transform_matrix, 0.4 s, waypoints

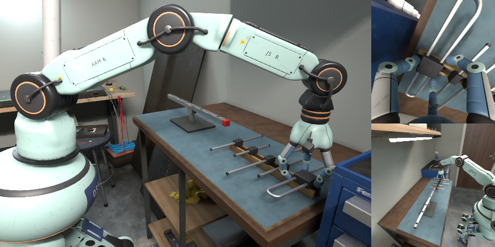R 608 -211 59, 0 0 -100, -32 95 0, 61, tips 0 -38 146, 33 19 147, -33 19 147. Base. Camera 215 -677 396, 17 92 -35, 98 -18 0
matrix: -0.946 -0.323 -0.002 0.608 -0.323 0.946 0.003 -0.211 0.001 0.004 -1.000 0.059; gripper: 0.061; thumb: 0.000 -0.038 0.146; index: 0.033 0.019 0.147; middle: -0.033 0.019 0.147
base: 0.000 0.000 0.000

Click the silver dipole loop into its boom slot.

matrix: -0.946 -0.323 -0.001 0.608 -0.323 0.946 0.003 -0.212 0.000 0.003 -1.000 0.058; gripper: 0.052; thumb: 0.000 -0.039 0.146; index: 0.027 0.016 0.147; middle: -0.027 0.015 0.147
